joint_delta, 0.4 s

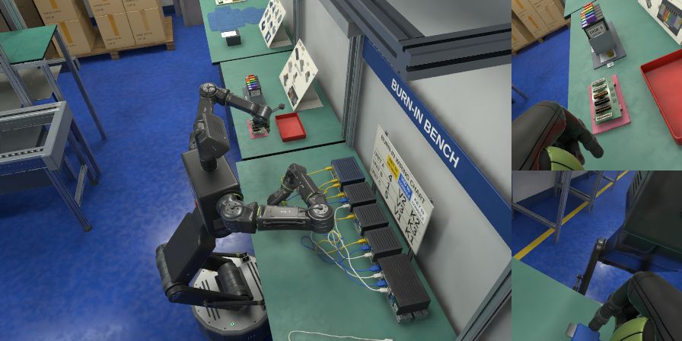R joints 95 34 -101 119 -52 94 97, 246 -147 138, -4 -28 -96, -99 15 0, 7, tips 15 31 124, 16 60 125, 7 45 63, -10 43 56, -22 42 51. L joints 125 64 -129 118 -111 101 -38, 427 405 171, 17 0 -99, 1 -100 0, 9, tips 15 -30 124, 15 -64 125, 6 -43 74, -10 -41 66, -21 -39 60. Torso joints 386. Base. Camera -149 -1140 1498, 21 68 -70, 92 -38 -8

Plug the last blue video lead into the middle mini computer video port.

R554488449554434603274493t502521493i504479492m500500500r500500500l500500500 L497499499499498497502499t500500500i500500500m500500500l500500500 T502 B500500500
